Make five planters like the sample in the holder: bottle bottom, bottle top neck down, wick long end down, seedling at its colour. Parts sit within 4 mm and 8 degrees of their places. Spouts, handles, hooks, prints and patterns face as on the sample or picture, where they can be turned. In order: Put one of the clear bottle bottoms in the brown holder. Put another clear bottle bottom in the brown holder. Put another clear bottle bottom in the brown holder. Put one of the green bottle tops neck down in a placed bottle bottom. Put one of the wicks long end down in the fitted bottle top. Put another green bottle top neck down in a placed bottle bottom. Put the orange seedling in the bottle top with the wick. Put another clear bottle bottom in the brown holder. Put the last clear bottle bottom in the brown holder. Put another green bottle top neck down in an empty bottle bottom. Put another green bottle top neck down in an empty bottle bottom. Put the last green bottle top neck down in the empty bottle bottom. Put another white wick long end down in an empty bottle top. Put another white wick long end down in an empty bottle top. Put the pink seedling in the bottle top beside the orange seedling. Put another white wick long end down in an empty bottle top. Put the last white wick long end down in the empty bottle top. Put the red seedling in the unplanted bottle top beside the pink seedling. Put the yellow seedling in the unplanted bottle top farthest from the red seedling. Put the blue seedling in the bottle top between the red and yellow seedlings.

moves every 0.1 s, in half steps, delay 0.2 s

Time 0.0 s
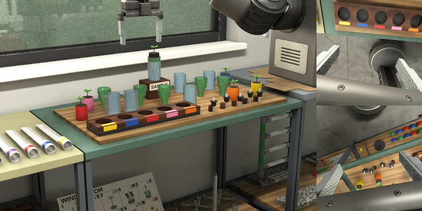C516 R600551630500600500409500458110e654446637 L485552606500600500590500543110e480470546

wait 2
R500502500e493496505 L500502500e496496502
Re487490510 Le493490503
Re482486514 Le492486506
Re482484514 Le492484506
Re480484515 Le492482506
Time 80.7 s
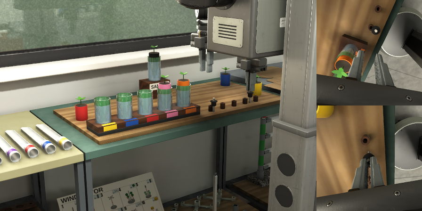C516 R587610677500600500562500422007e627509710 L542586647500600500566500424022e487490630

L515576505
L504554500
L501534497
L500514500
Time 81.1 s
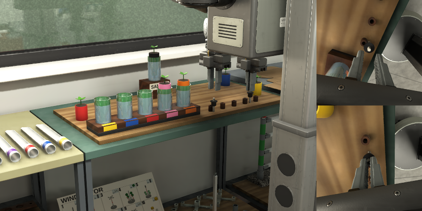C516 R587610677500600500562500422007e627509710 L548603649500600500566500424022e496504634

L500504500
hold
hold
L497506499
L497514499
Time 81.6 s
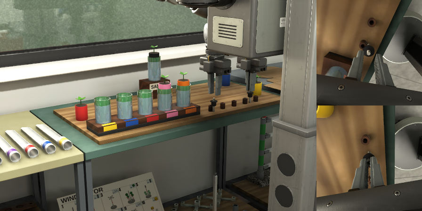C516 R587610677500600500562500422007e627509710 L549605649500600500566500424022e497507635

L498520501
L500520500
L500514500
L500508500
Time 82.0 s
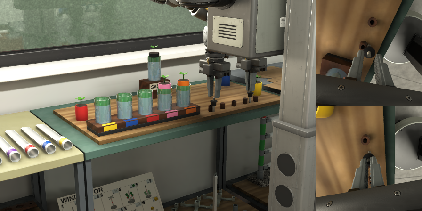C516 R587610677500600500562500422007e627509710 L548608649500600500565500424022e497509635

hold
hold
L499500498500500500485
hold
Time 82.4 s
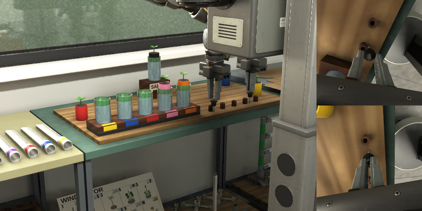C516 R587610677500600500562500422007e627509710 L548610649500600500566500424022e497511635

L500500500
hold
hold
L500500500500500500497
hold
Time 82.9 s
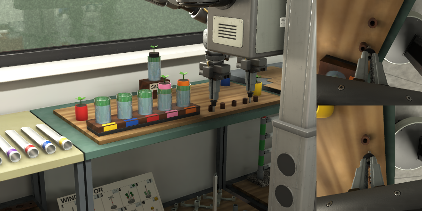C516 R587610677500600500562500422007e627509710 L548610649500600500566500425007e497511635

hold
R500486500 L499486498e503484503
R500470500 L499470498
R500452500 L500444500
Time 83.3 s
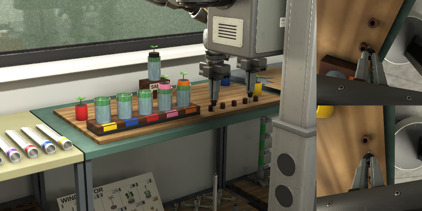C516 R587610677500600500562500422007e627509710 L548610649500600500566500425006e497511635

R501444497 L500424500
R500454500 L500406500
R500474500 L499398498
R500490500 L500396500e495416487
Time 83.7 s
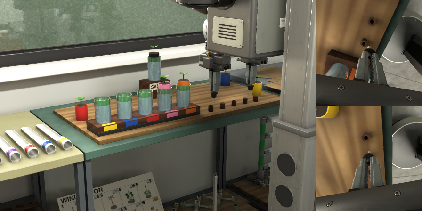C516 R587602677500600500562500422007e628502710 L548600649500600500566500425006e496503634

L500400500e504406483
L502414499e505408481
L502434499e506432482
L500456500e499460487
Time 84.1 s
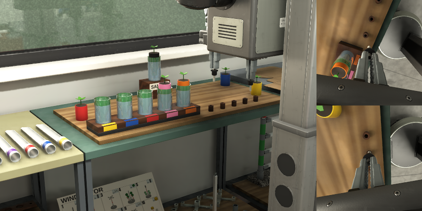C516 R586598677500600500562500422007e628499710 L548579649500600501566500425006e495486632

R500500500 L500472500
L498486501
hold
L500500500
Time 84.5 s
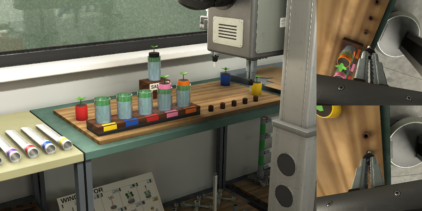C516 R587598677500600500562500422007e628499710 L548568649500600500566500425006e495476629

hold
hold
B500500505
B500500518
B500500537
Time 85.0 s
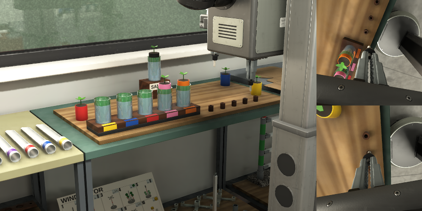C516 R587598677500600500562500422007e628499710 L548568649500600500566500425006e495475629

B500500554
R495498498 L494500496 B500500562
R495498498 B500500560
B500500552
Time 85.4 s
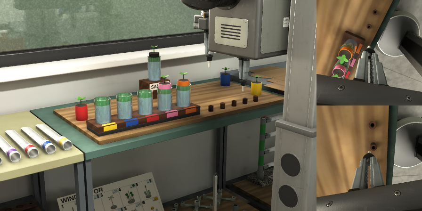C516 R577598677500600500569500428007e615499713 L541568645500600500572500431006e490475620

B500500537
B500500517
L503500503
R505502502
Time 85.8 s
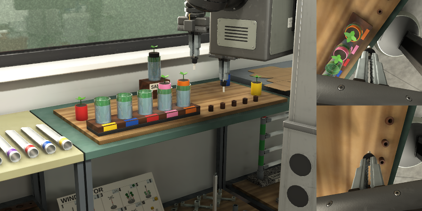C516 R559598674500600500579500439007e592499715 L529568637500600500582500442006e482475605

R503500501
hold
L499498498
R499500498
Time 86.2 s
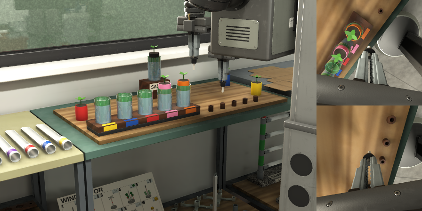C516 R559598674500600500579500439007e592499715 L529568637500600500582500443006e482475604

hold
hold
R500484500 L491490495
R497466497 L476482489
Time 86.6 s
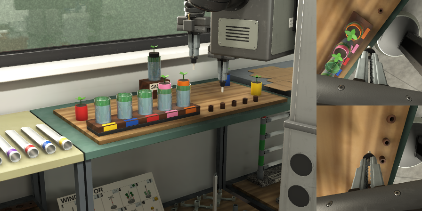C516 R559598674500600500579500439007e592499715 L529568637500600500582500443006e482475604

R488438492 L448482474500502500500
R475416482 L421490462
R458408472 L403500454500504500500
R442414460e447422462 L395508451
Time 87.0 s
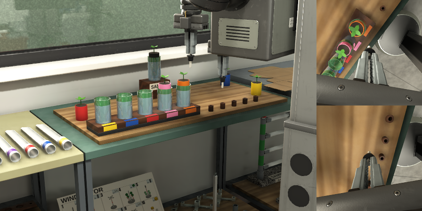C516 R559592673500600500579500439007e592494715 L524565635500600500582500442006e478473601

R427428451e433432455 L392514450500504500500
R418442444e424444449 L393516452500504500500
R413458439 L395518453498504501500
R410468436 L395518453e444508419
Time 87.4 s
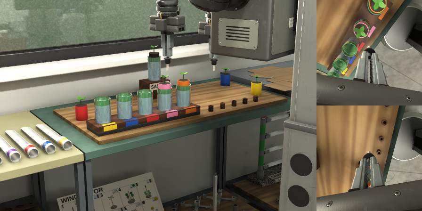C516 R547574666500600500579501439007e582479708 L503566625500600500580500440006e462474586

R407478435 L396520450500504500500e450510417
R405484434 L395520451
R405488434 L395520453500504500500
R405492434 L398522454
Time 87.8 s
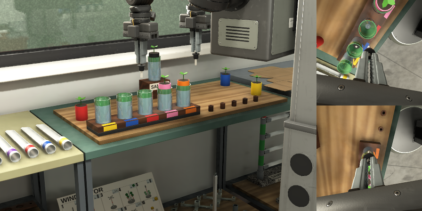C516 R529567653500600500579500439007e565473696 L482570616500600500579500438006e450477569

R405496436 L409530458499502503500
R408502437e433506420 L422540466501502502500
R411516438e436514416 L449554476
R414532441e439528417 L470560486500502500500
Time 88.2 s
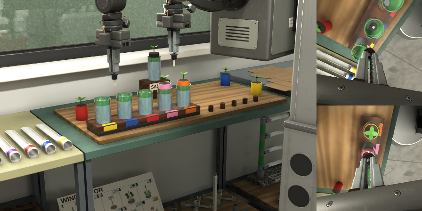C516 R509565640500600500579500439007e549473681 L461575606500600500577500437006e442481554

R427558451e444552430 L489550494
R443578463e454560443 L496532502
R467584479 L503514501
R483574490 L503502501501500502500
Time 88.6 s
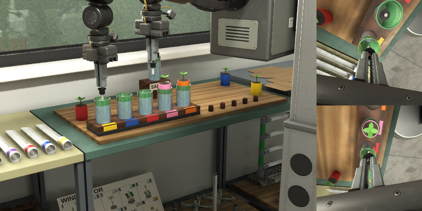C516 R492571628501600500579500439007e536479664 L453586602501600500577499436006e439489550

R495552498
R499532498
R501516502
hold
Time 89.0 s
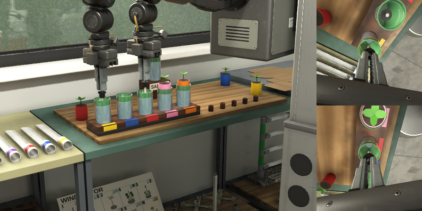C516 R487586624500600500579500439007e531490658 L453588603500600500577500436006e439490551

hold
hold
R502510499 L500512500
R502522499 L500524500
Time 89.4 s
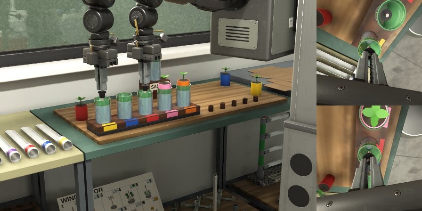C516 R487588625500600500579500439007e531492658 L453588603500600500577500436006e439490551

R500538500 L501540497e499520509
R498548501 L500548500
R500550500 L500550500
R502546499 L500546500
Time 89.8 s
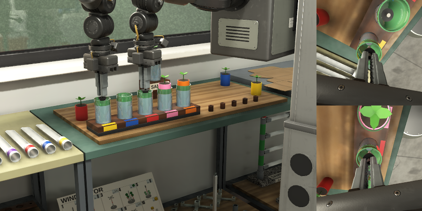C516 R487594625500600500579500439007e530495658 L453594602500600500576500436006e439493552

R502536499 L500536500
R500524500 L500524500
R500514500 L502514499
R500506500500500500504 L500506500500500500504
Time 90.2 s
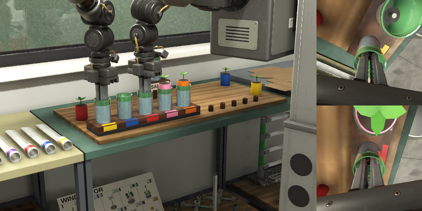C516 R487603624500600500579500439007e529502657 L453603603500600500577500436006e439499553

R502502499 L500502500
hold
hold
hold
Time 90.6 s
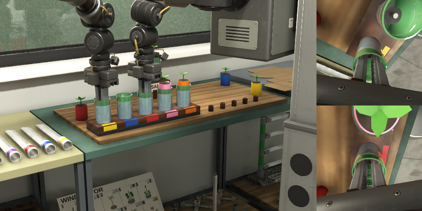C516 R487604624500600500579500439011e529503657 L453604602500600500577500436010e439501554

hold
R500498500500500500497 L500498500500500500497
hold
hold
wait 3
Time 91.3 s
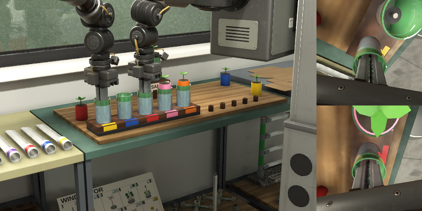C516 R487604624500600500579500439005e529503657 L453604602500600500577500436004e439501554

R500486500 L502486499
R500468500 L502468499
R503440501e507452510 L501446502
R508418503e513432514 L496432506
R525408518 L479438528
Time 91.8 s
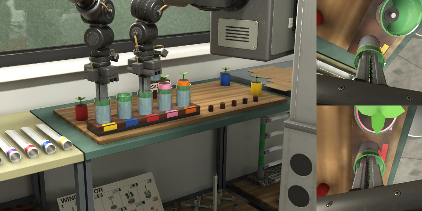C516 R487600624500600500579500439005e529501657 L453600602500600500577500436004e439499553

R544414533 L463460551
R565436551 L445486575e519492559
R579458564497500499540 L436504590500500500540e526502576
R588480569497500499540 L432518592501500502540
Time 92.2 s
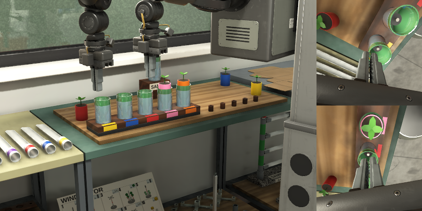C516 R493582629500600501579501439005e534488664 L448589609500600500577500436004e440492554

R592490569500500500540 L436528586501500502540
R593500567502500499540e566488579 L448538568501500502540
R593506567501500497540e569494575 L462544549
R592510568499500498538e573500571 L479540526
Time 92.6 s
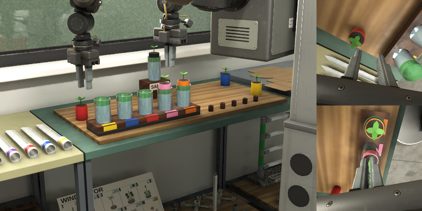C516 R511578642499600500579501439011e546482681 L435593627500600500577500436037e446495571

R592514568e581502572 L489530511
R592516568 L497516503
R592516568
R591516566
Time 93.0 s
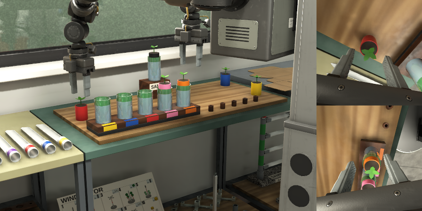C516 R530580656499600500579500439056e562481696 L431600632500600500577500436055e451502580

R592516568
R592516568e605512547
R592516568
R589516567
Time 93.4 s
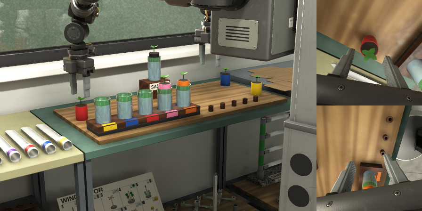C516 R549583670499600500579500439056e581484709 L431601632500600500577500436055e451503580

R589516567
R589516567
R592516568e630518510
R592518568
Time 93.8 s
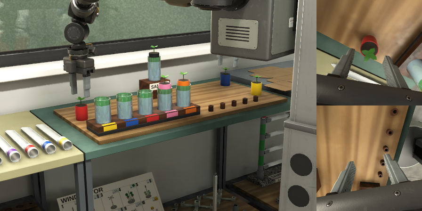C516 R567587684500600499579500439056e606488717 L431601632500600500577500436055e451503580

R589520567
R586526566e626548484
R580530562
R569536549
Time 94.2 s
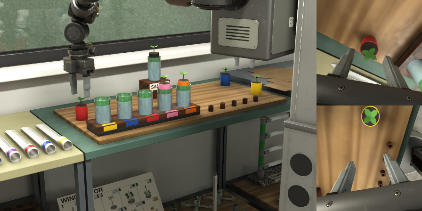C516 R586591698500600499579500439056e633493717 L431601632500600500577500436055e451503580

R550538535
R528534521 L499500498
R511524511
R502512504
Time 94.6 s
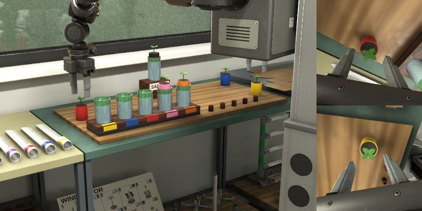C516 R599598707500600499579500439056e652501713 L431600632500600500577501436055e451503580

R500504500
hold
hold
hold
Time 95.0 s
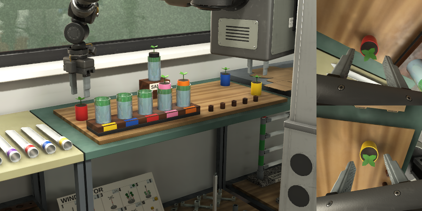C516 R599601708500600500579500439056e653503713 L431601632500600500577500436055e451503580

R498510501 L499510498
R498524501e497518503 L499524498
R497538499e495528504 L499538498
R499544498 L498546501
R500540500 L498542501
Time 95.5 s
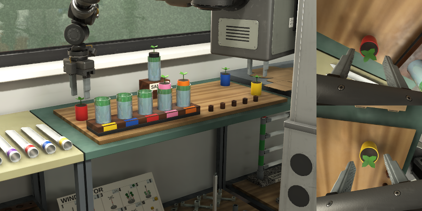C516 R599603708500600500579500439056e652504713 L431603632500600500577500436055e451504580

R500530500 L500532500
R500518500 L500518500500500500500
R502510499 L502510499e502516504
R500504500 Le500510500
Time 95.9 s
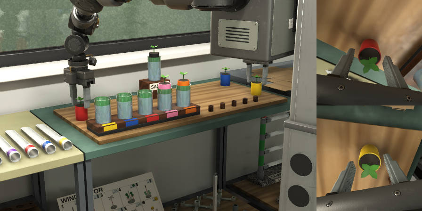C516 R599611708500600500579500439056e650509714 L430611632500600500577500436055e452511582

hold
hold
R500498500500502500484 L500500500500500500484
L500500500
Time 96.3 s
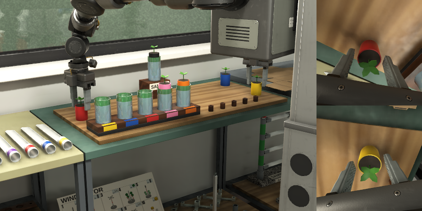C516 R599612708500600500579500439056e649509714 L431612632500600500577500436055e452513582

hold
hold
hold
hold
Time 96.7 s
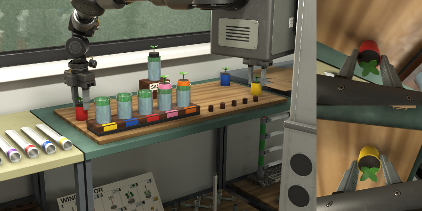C516 R599612708500600500579500439042e649509714 L431612632500600500577500436042e452513582

R499486498 L500486500
R499470498 L500470500
R497450499 L500440500
R493436494 L506418498
R469438478 L520402496
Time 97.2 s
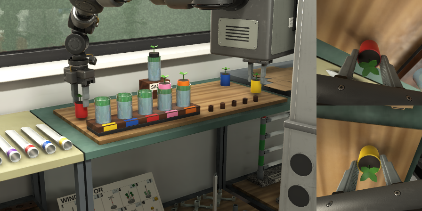C516 R599608708500600500579500439042e650508714 L431608632500600500577500436042e452511581

R444452461 L538404493
R421466447 L561416491499498498500
R412476440 L580436490
R407484435e371482520 L599458487499498498500
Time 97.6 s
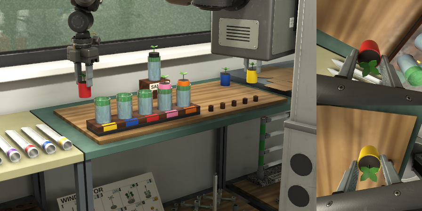C516 R591597702500600500579500439042e647503715 L436589631499600500577501436042e449498576

R408488437e368482510 L607474485500498500500e502472495
R411490438 L611488486500496500500e509470507
R416490440 L611494486e513474514
R428492448 L611500486499498498500e513492521
